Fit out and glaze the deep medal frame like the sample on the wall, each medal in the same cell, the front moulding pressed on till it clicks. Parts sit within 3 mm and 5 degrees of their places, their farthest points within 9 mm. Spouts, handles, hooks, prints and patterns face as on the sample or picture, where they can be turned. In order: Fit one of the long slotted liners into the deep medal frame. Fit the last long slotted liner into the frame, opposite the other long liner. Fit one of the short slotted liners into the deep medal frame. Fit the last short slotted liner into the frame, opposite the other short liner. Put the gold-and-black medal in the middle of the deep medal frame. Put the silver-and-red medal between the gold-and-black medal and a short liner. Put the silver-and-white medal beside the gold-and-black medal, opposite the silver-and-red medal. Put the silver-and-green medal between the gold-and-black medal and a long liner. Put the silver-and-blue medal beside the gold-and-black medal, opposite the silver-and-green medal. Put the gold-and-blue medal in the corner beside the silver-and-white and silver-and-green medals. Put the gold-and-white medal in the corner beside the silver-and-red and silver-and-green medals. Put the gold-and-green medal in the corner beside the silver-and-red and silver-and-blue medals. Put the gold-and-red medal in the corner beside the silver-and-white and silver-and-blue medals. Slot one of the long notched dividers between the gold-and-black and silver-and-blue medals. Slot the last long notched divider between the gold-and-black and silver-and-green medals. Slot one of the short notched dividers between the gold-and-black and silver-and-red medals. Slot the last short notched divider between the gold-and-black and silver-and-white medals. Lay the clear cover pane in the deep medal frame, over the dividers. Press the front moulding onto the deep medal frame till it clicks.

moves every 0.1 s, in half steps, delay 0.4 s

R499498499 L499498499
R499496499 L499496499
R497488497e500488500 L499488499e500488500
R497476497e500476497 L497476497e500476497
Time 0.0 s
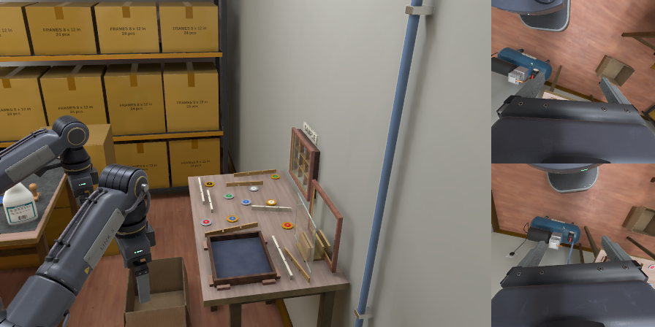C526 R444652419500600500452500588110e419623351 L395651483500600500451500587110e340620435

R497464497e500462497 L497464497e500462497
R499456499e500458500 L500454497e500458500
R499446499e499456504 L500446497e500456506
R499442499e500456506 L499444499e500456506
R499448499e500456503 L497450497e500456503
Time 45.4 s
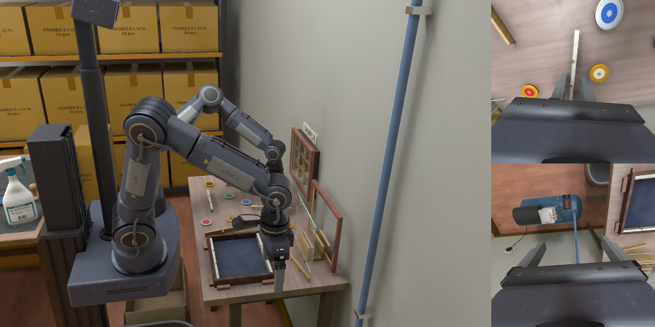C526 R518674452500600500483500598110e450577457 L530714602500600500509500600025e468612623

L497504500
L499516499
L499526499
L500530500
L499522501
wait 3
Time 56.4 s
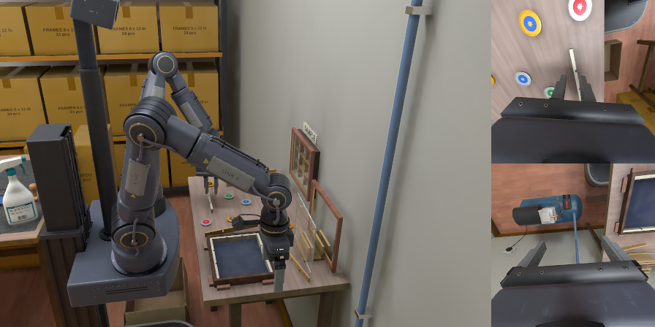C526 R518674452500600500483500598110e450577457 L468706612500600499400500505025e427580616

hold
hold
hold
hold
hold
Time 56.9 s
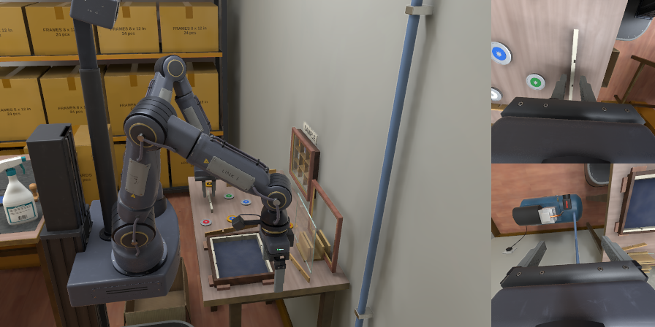C526 R518674452500600500483500598110e450577457 L466714618500600500402500482025e434584618

L499500499
hold
L499500499
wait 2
L500510500e511508509
L500522500e525516512
L500530500e534518509
L499528499
L499516499
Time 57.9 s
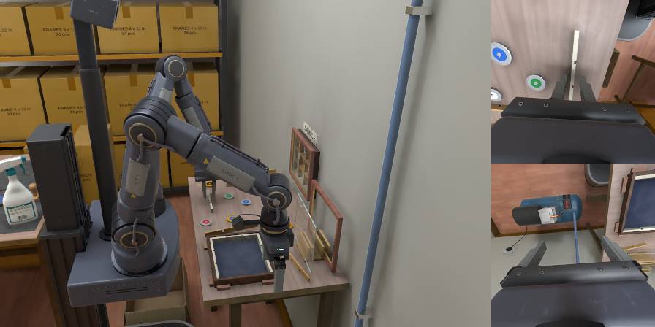C526 R518674452500600500483500598110e450577457 L466714617500600500402500482025e435584618

hold
hold
L497500500500498500475
hold
L497500500500500500500
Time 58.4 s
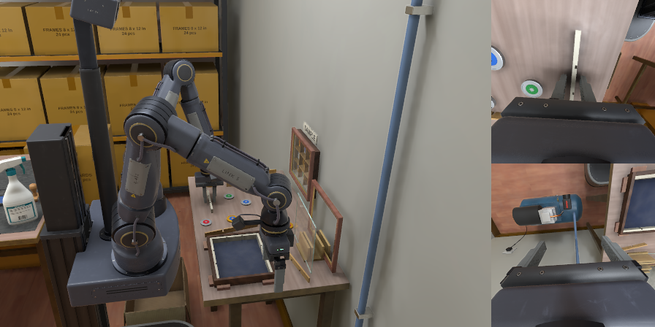C526 R518674452500600500483500598110e450577457 L466720617500600500402500482025e441587620

hold
hold
hold
L500498500
hold
hold
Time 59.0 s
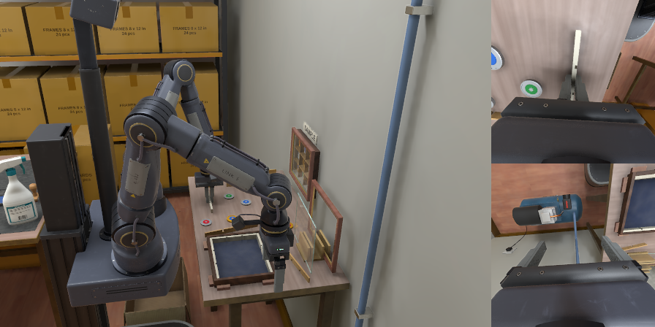C526 R518674452500600500483500598110e450577457 L466721617500600500402500481007e442588620

hold
L497484500
L497468500
L499448499500502500500
L500440494500508500500
L509444469500522500500
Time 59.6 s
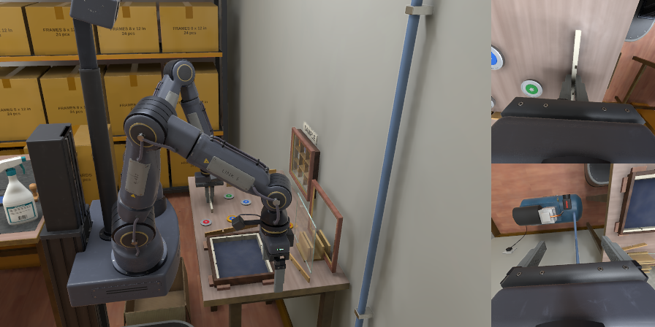C526 R518674452500600500483500598110e450577457 L466720617500600500402500481006e441588620

L519456437500534500500
L528476403500542500500
L536492382501546499500
L536502373501546499500
L537502372500546500500e570514463
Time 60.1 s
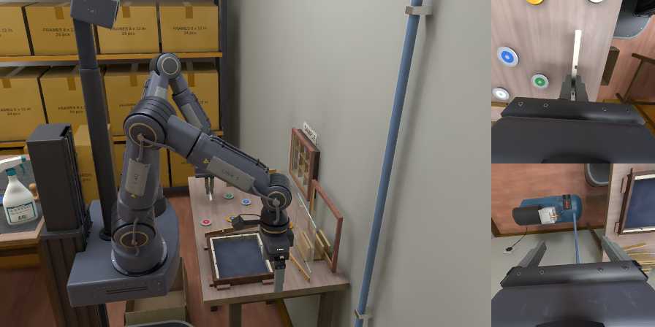C526 R518674452500600500483500598110e450577457 L467709615500600500401500488006e429581617

L537502372499546499500e570516460
L536502373499546499500
L536500373499546499500
L537500372500546500500
L537502375500544500500
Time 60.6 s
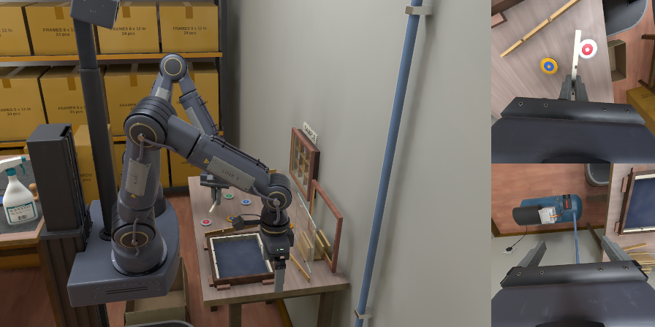C526 R518674452500600500483500598110e450577457 L476706586500600502404500528006e441581608

L537502372500546500500e563536433
L537500375500544497500e557538436
L537500375500546497500
L537500375499546499500
L536502373499546499500
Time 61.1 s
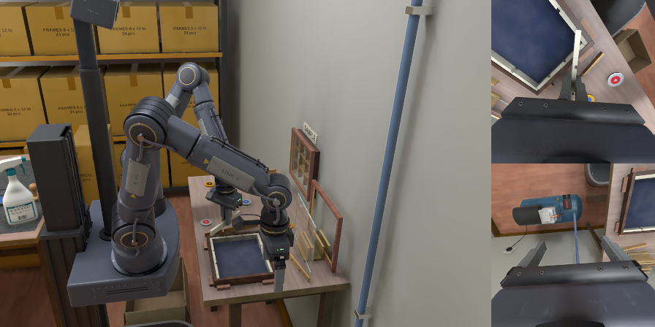C526 R518674452500600500483500598110e450577457 L487706553501600502423500564006e458587593

L533500384499542499500
L530502399500538497500
L522508425501530499500e523544452
L515516452500522500500
L506522477499516499500
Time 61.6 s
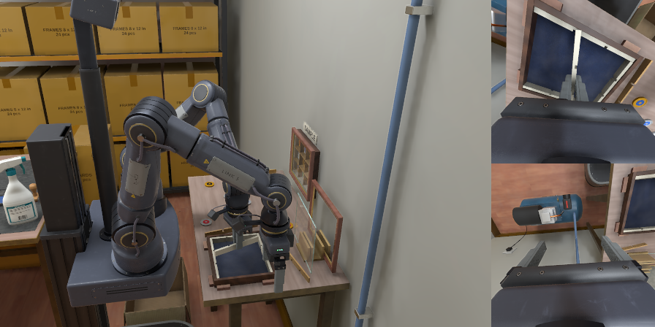C526 R518674452500600500483500598110e450577457 L496707523502600501452500588006e472598575

L502522493499512499500
L497514500
L499506501500502500500
hold
hold
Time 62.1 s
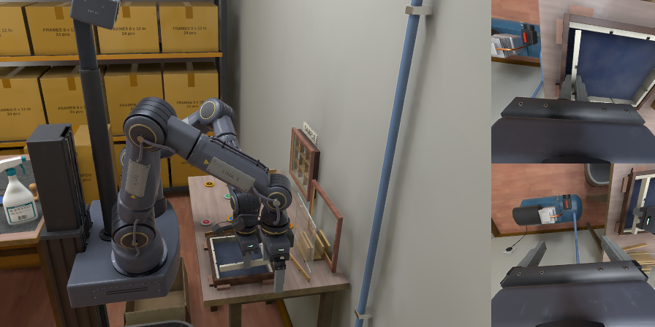C526 R518674451500600500483500598110e450577457 L503710502503600501479500598006e478608563

hold
hold
L497498503
hold
L499498504
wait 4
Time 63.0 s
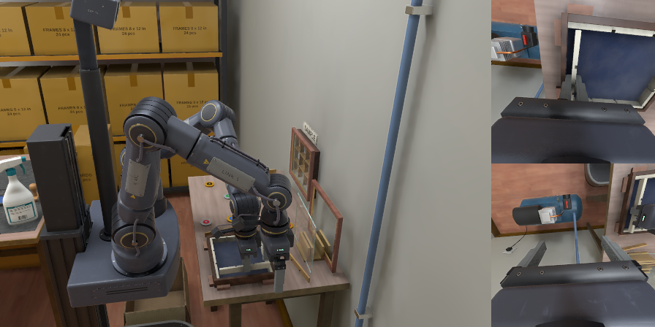C526 R518674452500600500483500598110e450577457 L503712502503600501482500598006e478609562

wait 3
L497504503
L497508503
L497510503
L496508501
L493506501
L494504500
L496506501
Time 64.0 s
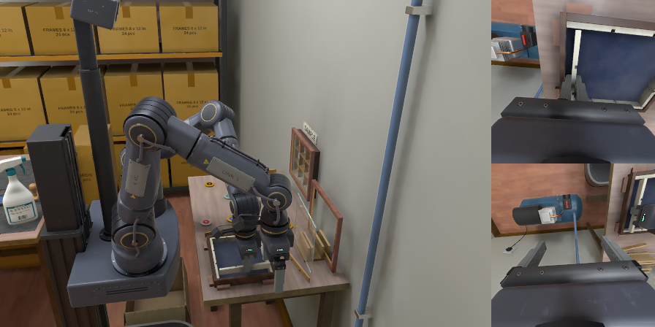C526 R518674452500600500483500598110e450577457 L503713503503600501482500598006e478610562

L499508501499500501500
L499510501
L500508500499500504500
L499508501
L500510503500500503500
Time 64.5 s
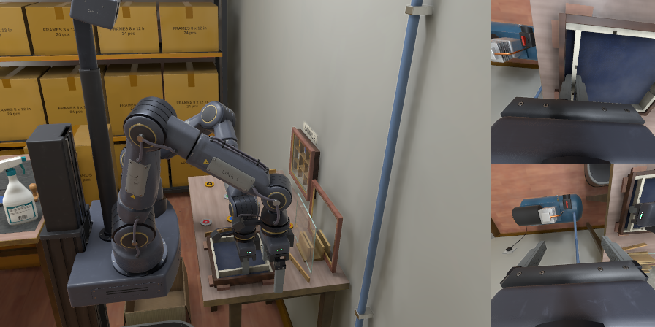C526 R518674452500600500483500598110e450577457 L502715503503600501482500598006e479610562

L499510501
L499506501
hold
hold
L499500501500500500510
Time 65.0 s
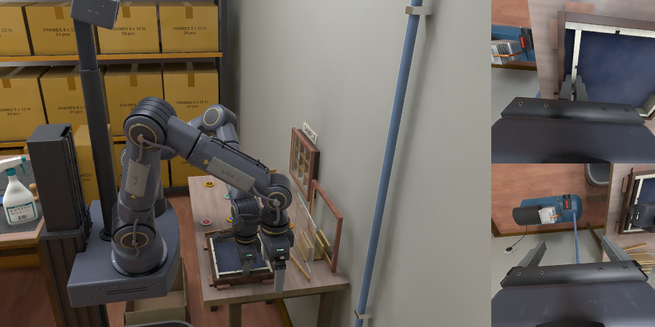C526 R518674452500600500483500598110e450577457 L502718503500600500482500598006e480613562

L499500501500500500507
hold
hold
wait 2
L497496500
L497484500
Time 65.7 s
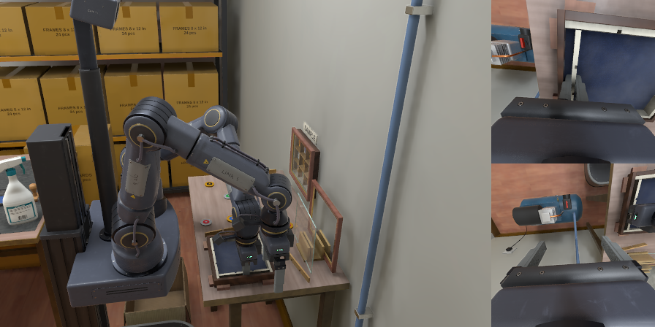C526 R518674452500600500483500598110e450577457 L503719503500600500482500598010e481614562

L497472503
L494466514
L491472525
L488490531
L488512528
L493528518
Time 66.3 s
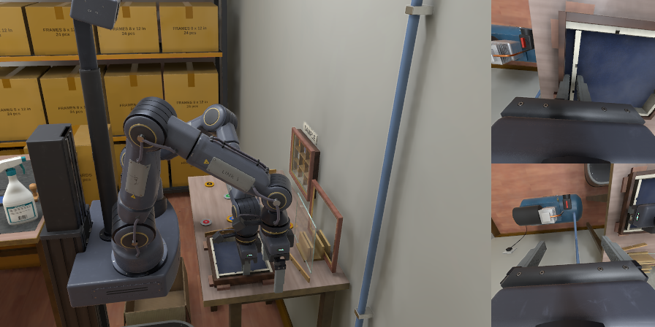C526 R518674451500600500483500598110e450577457 L502717503500600500482500598013e480612562

L497534508e514520500
L499526496
L500510489
L500500483
L502498484
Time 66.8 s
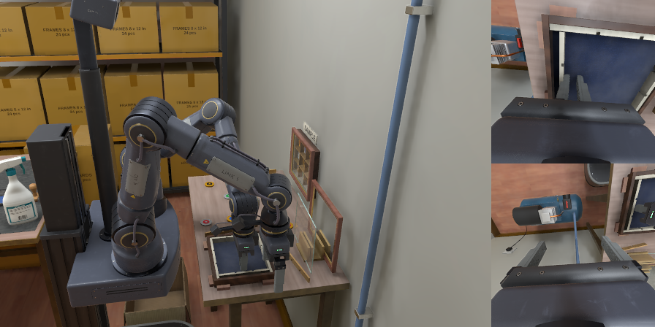C526 R518674452500600500483500598110e450577457 L500716509500600500482500598013e479609566

L500498486
L499500487
L499500493
hold
L499496504
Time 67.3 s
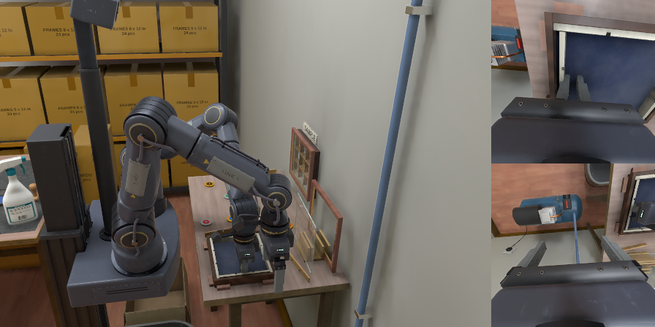C526 R518674451500600500483500598110e450577457 L501720506500600500482500598013e481612564

L498496507
hold
hold
hold
L497484506
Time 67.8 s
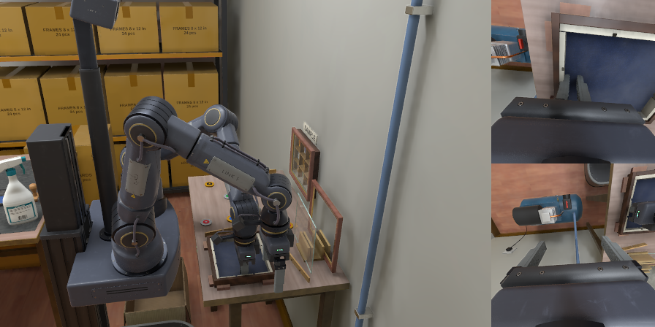C526 R518674452500600500483500598110e450577457 L501720504500600500482500598013e481613562

L496466510
L496446513
L494438517500500500540
L488446548500500500540
L479462585500500500540e478458577
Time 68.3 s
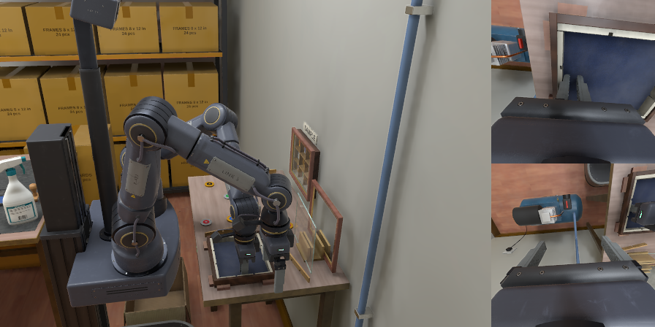C526 R518674451500600500483500598110e450577457 L501718505500600500482500598013e480612563

L471480614500500500540
L467494627
L467500632
L467500635
L467500632e449474594
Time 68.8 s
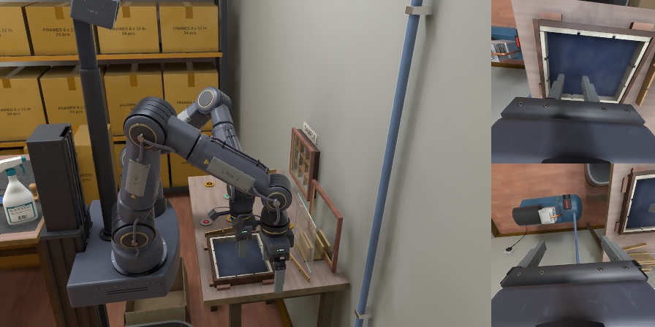C526 R518674451500600500483500598110e450577457 L499706515500600500482500598034e475602574

L467500632e444478591
L467500632e437480584
L467500635
L466500631
L466500631
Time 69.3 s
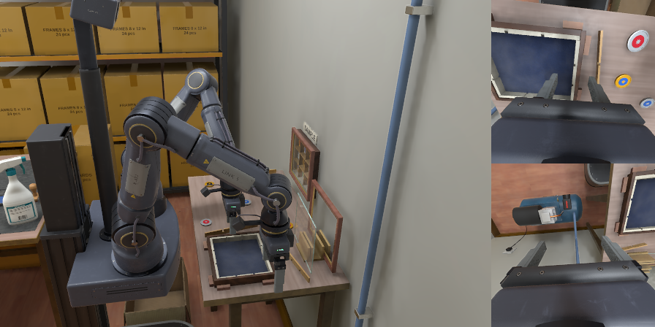C526 R518674452500600500483500598110e450577457 L490705548500600500482500598060e463593598

L466500634
L467500632
L467500635
L468500631
L467498632
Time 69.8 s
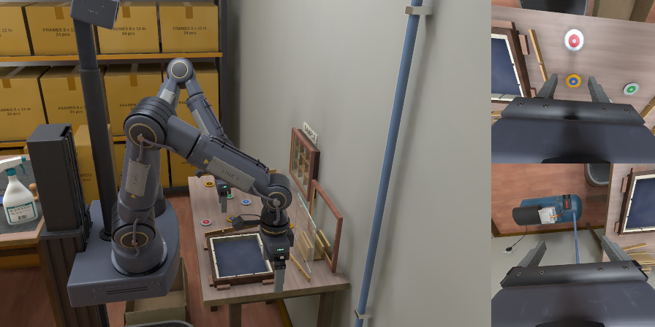C526 R518674452500600500483500598110e450577457 L481706583500600500482500598060e444587617

L466498631e450502523
L467500632e457506525
L467502630
L468502625
L472504608
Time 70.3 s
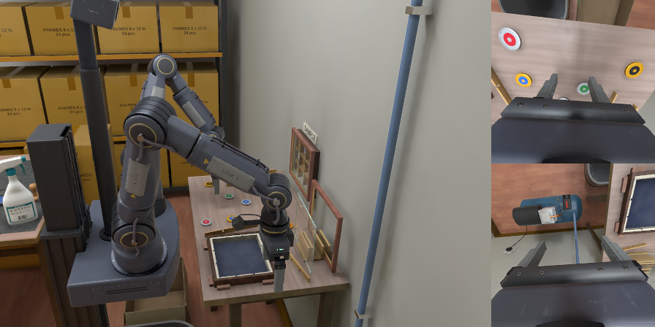C526 R518674452500600500483500598110e450577457 L473706617500600500482500598060e426585625

L480520578
L487534546
L494538520
L498534507
L500520500
